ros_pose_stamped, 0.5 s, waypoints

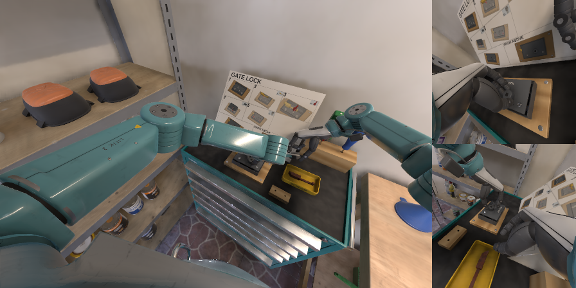R 538 -184 94, -39 16 -91, 37 93 0, 13, tips 15 27 125, 15 67 125, 7 43 74. L 503 -23 61, 6 -1 -100, -88 -46 -5, 18, tips 14 -29 124, 24 -62 125, 6 -61 126. Base. Camera 107 21 542, 66 18 -73, 26 -97 0
right_pose: {position: {x: 0.5377, y: -0.1841, z: 0.0943}, orientation: {x: -0.184, y: -0.959, z: -0.041, w: 0.212}}
right_gripper: {position: 0.0128}
right_thumb: {thumb_x: 0.0151, thumb_y: 0.0272, thumb_z: 0.1247}
right_index: {index_x: 0.0149, index_y: 0.0667, index_z: 0.1255}
right_middle: {middle_x: 0.0067, middle_y: 0.0432, middle_z: 0.0738}
left_pose: {position: {x: 0.5026, y: -0.0235, z: 0.0610}, orientation: {x: -0.855, y: 0.518, z: -0.026, w: 0.012}}
left_gripper: {position: 0.0176}
left_thumb: {thumb_x: 0.0140, thumb_y: -0.0290, thumb_z: 0.1242}
left_index: {index_x: 0.0236, index_y: -0.0617, index_z: 0.1252}
left_middle: {middle_x: 0.0059, middle_y: -0.0614, middle_z: 0.1257}
base: {forward: 0.0000, left: 0.0000, turn_left: 0.000}

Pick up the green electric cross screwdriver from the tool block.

right_pose: {position: {x: 0.5374, y: -0.1837, z: 0.0942}, orientation: {x: -0.184, y: -0.959, z: -0.041, w: 0.212}}
right_gripper: {position: 0.0124}
right_thumb: {thumb_x: 0.0149, thumb_y: 0.0272, thumb_z: 0.1247}
right_index: {index_x: 0.0147, index_y: 0.0657, index_z: 0.1254}
right_middle: {middle_x: 0.0065, middle_y: 0.0425, middle_z: 0.0730}
left_pose: {position: {x: 0.5009, y: -0.0210, z: 0.0612}, orientation: {x: -0.855, y: 0.518, z: -0.027, w: 0.012}}
left_gripper: {position: 0.0030}
left_thumb: {thumb_x: 0.0153, thumb_y: -0.0442, thumb_z: 0.1200}
left_index: {index_x: 0.0223, index_y: -0.0547, index_z: 0.1230}
left_middle: {middle_x: 0.0057, middle_y: -0.0516, middle_z: 0.1217}
base: {forward: -0.0002, left: 0.0000, turn_left: 0.000}
